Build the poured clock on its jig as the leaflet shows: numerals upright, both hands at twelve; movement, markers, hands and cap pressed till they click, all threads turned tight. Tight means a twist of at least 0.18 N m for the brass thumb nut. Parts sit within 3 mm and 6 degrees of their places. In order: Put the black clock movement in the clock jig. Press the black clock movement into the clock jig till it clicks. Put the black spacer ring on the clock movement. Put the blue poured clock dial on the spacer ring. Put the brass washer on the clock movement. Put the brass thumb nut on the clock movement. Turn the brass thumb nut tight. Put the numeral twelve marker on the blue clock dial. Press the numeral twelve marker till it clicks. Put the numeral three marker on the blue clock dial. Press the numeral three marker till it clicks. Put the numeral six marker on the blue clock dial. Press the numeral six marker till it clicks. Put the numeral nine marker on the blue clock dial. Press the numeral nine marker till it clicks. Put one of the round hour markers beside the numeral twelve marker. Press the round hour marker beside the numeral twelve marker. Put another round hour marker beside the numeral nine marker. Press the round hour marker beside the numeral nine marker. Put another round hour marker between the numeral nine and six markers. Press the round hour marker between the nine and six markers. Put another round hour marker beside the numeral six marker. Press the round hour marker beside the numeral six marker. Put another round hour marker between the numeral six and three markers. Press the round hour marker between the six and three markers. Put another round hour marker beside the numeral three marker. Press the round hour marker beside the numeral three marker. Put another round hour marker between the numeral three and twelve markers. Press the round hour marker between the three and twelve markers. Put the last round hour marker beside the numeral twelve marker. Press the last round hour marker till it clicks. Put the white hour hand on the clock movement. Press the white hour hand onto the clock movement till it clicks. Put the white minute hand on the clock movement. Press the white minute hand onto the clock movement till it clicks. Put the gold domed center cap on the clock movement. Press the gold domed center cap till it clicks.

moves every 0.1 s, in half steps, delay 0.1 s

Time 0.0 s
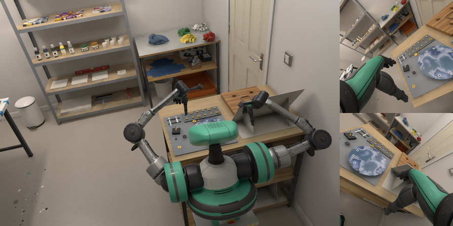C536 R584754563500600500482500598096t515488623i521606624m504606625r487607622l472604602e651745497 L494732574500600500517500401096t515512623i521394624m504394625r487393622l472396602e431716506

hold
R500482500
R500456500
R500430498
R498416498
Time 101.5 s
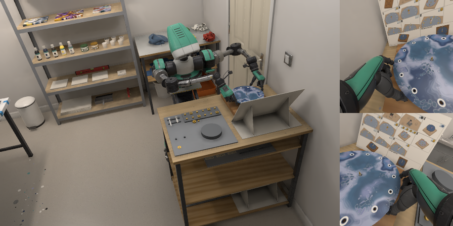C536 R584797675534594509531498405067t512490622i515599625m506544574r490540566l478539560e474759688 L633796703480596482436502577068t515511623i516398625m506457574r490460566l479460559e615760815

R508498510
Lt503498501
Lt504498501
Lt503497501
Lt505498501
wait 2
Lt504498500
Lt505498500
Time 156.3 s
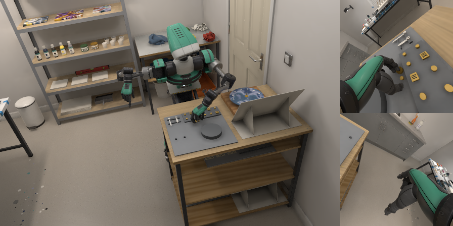C536 R400769662500600500486500401070t515488623i516602625m506544574r490540566l478539560e371764752 L514806637499600501596501528039t515480624i524428625m506425626r490460566l479461559e581777710

L499508484i499495501
L499508484m500501499
L499508484i499494501
L498508486
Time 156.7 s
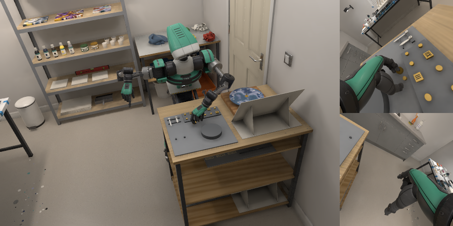C536 R400769662500600500486500401070t515488623i516602625m506544574r490540566l478539560e371764752 L514806634499600501596501528038t515480624i524428625m506426626r490460566l479461559e578776709

L498508490499498497500i499494500
Li499494500
hold
Li499494501
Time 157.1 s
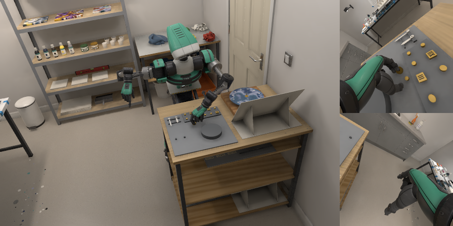C536 R400769662500600500486500401070t515488623i516602625m506544574r490540566l478539560e371764752 L513806633499600500596501528038t515480624i523427625m506426625r490460566l479461559e576775708

Li500495501m500500501
hold
L501506498
L501500498i501495501
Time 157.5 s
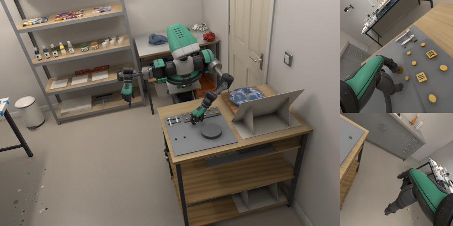C536 R400769662500600500486500401070t515488623i516602625m506544574r490540566l478539560e371764752 L514806633499600500596501528039t515480624i523426625m506426625r490460566l479461559e576775708

L501490498
L498474499
L497458501i500502500
L495450502500492500500i500504499
